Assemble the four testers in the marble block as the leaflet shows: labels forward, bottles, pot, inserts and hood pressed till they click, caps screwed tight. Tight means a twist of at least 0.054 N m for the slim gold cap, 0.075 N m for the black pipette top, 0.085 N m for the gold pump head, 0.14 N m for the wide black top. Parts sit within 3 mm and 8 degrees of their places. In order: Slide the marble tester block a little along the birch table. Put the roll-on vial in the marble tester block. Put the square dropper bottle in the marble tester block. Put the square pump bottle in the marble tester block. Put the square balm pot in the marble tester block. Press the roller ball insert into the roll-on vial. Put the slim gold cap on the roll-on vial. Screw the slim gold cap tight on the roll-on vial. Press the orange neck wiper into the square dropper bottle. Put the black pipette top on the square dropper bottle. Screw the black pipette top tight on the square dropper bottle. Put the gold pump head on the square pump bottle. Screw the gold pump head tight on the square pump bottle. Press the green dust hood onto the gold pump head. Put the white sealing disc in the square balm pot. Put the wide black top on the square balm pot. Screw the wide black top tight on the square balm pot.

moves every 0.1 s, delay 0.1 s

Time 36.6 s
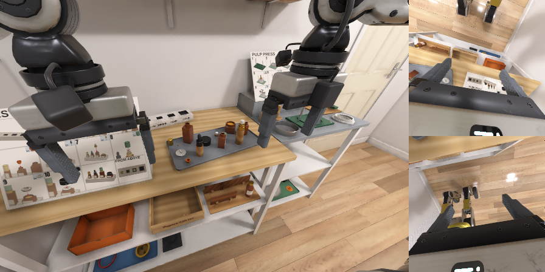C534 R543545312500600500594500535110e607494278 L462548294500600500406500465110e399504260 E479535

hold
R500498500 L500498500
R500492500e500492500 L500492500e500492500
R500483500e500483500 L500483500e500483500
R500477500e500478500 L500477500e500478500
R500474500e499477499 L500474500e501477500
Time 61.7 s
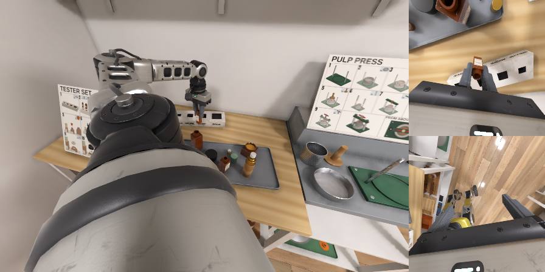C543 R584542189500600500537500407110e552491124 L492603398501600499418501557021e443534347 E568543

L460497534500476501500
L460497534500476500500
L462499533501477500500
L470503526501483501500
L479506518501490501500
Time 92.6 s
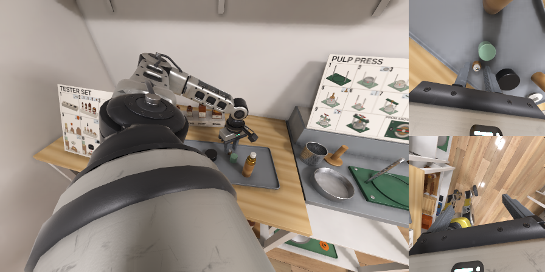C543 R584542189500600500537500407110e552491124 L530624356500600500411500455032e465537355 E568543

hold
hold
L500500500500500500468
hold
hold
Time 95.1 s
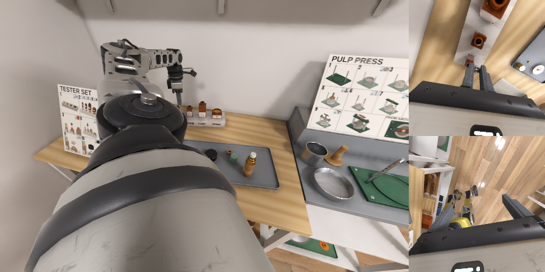C543 R584542189500600500537500407110e552491124 L467598418500600500515500401014e448530349 E568543

L494503507501497500500
hold
hold
L500500500
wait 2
L502501501
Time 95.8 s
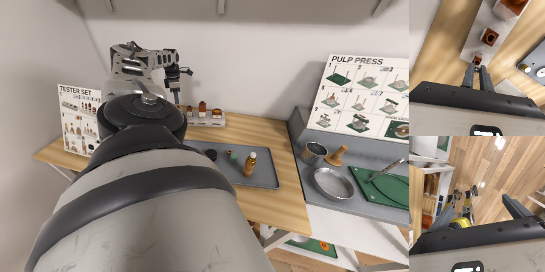C543 R584542189500600500537500407110e552491124 L464599421500600501520501402014e452531351 E568543

L503503501
L502506501
L500507500
L499508500
L500509500
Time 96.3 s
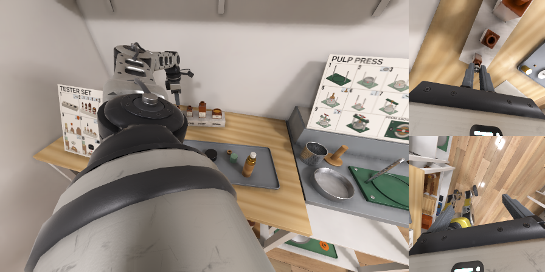C543 R584542189500600500537500407110e552491124 L465601422500600501520500402014e453532352 E568543

L500510500
L500510500
L500509500
L500511500
L501511501
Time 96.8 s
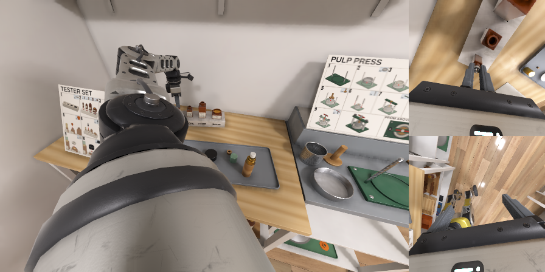C543 R584542189500600500537500407110e552491125 L465605422500600501520501402014e454533353 E568543

L501510501
L501505501
L500501501
L500500501
hold
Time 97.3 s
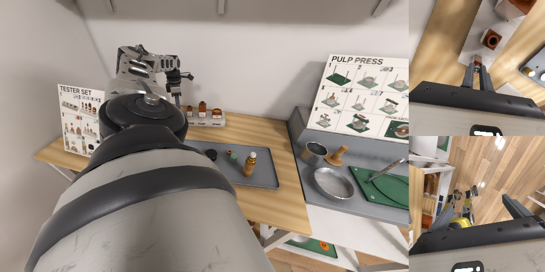C543 R584542189500600500537500407110e552491124 L465605422500600500520500402014e454533352 E568543

hold
L500500500500500501524
hold
hold
hold
L500493500
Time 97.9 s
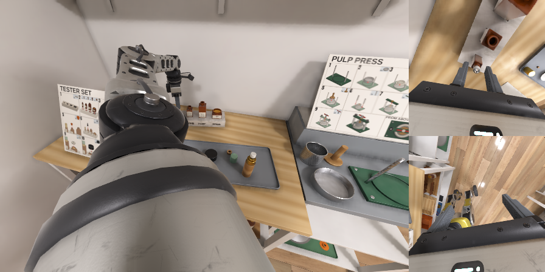C543 R584542189500600500537500407110e552491124 L465605422499600500520500402037e455533352 E568543

L501482498
L502475490500503499500
L503474477500508499500
L504484466500512500500e462490478
L505503460500515500500
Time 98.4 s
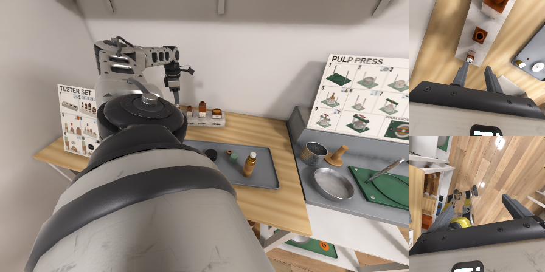C543 R584542189500600500537500407110e552491124 L466594415500600501511501401037e446528348 E568543

L506519456499517500500
L506524455499517500500
L506525456499516500500
L506525457499516500500
L506525457499517500500
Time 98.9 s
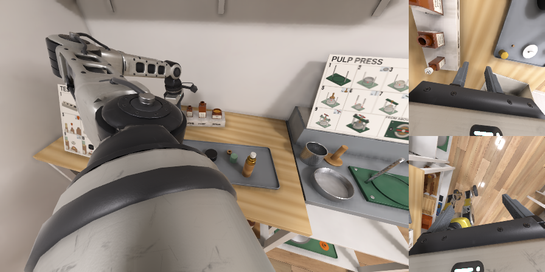C543 R584542189500600500537500407110e552491124 L469604391499600501481501402037e431524337 E568543

L506525458499517499500e489498488
L505524464500514499500e493500492
L504521474500510500500e497501497
L502514485499505500500e500501500
L501507495
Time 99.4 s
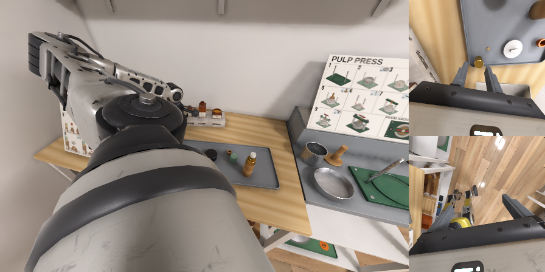C543 R584542189500600500537500407110e552491124 L472617372500600501456501410037e426523332 E568543

hold
L500500500500500500500
L500500500
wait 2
L498506501
L497512501
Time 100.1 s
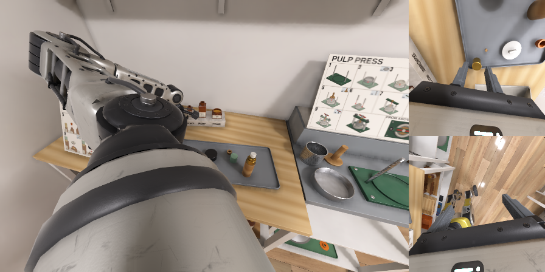C543 R584542189500600500537500407110e552491124 L472618372500600500456500410037e426523332 E568543

L499513501
L500512500
L500509500
L500505500
hold
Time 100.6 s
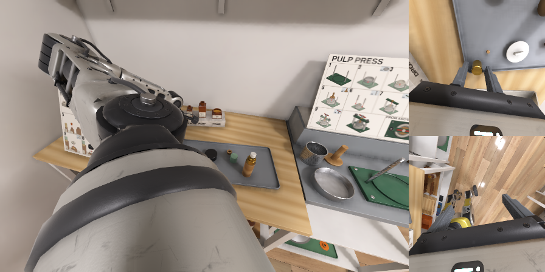C543 R584542189500600500537500407110e552491124 L471624372500600500456500410037e428524334 E568543

L500501500
hold
hold
L500500500500500500462
hold
hold
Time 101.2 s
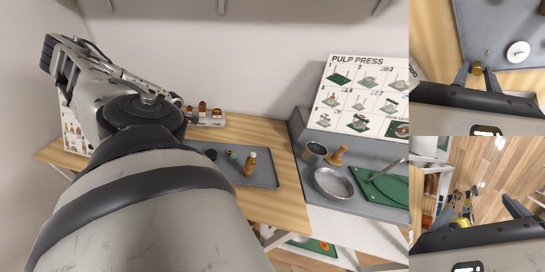C543 R584542189500600500537500407110e552491124 L471624372500600500456500410022e429524335 E568543

hold
L500498500
L499488502500496500500
L498476508500488500500
L497470523500475500500
L495470538500464500500e503503504
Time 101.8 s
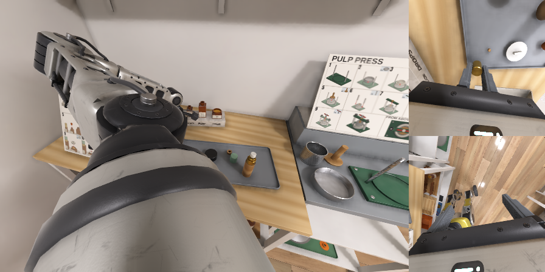C543 R584542189500600500537500407110e552491124 L471619374500600500464501407022e427523333 E568543

L494472547500459500500e509508511
L494474549500458500500
L494474548500458501500
L493474548501458501500
L493475549501458501500
